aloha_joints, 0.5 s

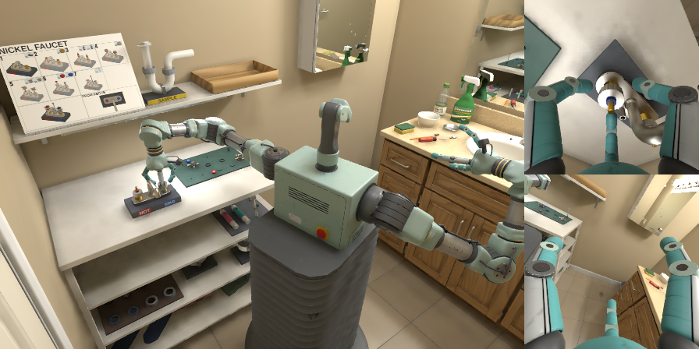R joints 41 46 19 116 -90 100 -134, 398 -249 293, 29 95 -9, 95 -30 -4, 142, tips 0 -82 147, 71 41 147, -71 41 147. L joints 94 80 70 97 -43 -134 -67, -191 620 73, 1 0 -100, -47 -88 0, 59, tips 0 41 143, 33 -19 140, -29 -17 134. Torso joints 248. Base. Camera -793 -466 861, 63 56 -54, 66 -75 -1
[1.646, 1.403, 1.229, 1.698, -0.759, -2.332, -1.162, 0.42, 0.000, 0.041, 0.143, 0.033, -0.019, 0.140, -0.029, -0.017, 0.134, 0.719, 0.800, 0.329, 2.031, -1.578, 1.752, -2.331, 1.00, 0.000, -0.082, 0.147, 0.071, 0.041, 0.147, -0.071, 0.041, 0.147, 0.248, 0.000, 0.000, 0.000]

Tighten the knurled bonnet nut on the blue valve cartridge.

[1.676, 1.394, 1.231, 1.705, -0.801, -2.275, -0.932, 0.30, 0.000, 0.033, 0.133, 0.025, -0.015, 0.132, -0.022, -0.012, 0.133, 0.719, 0.800, 0.329, 2.031, -1.578, 1.752, -2.331, 1.00, 0.000, -0.082, 0.147, 0.071, 0.041, 0.147, -0.071, 0.041, 0.147, 0.248, 0.000, 0.000, 0.001]
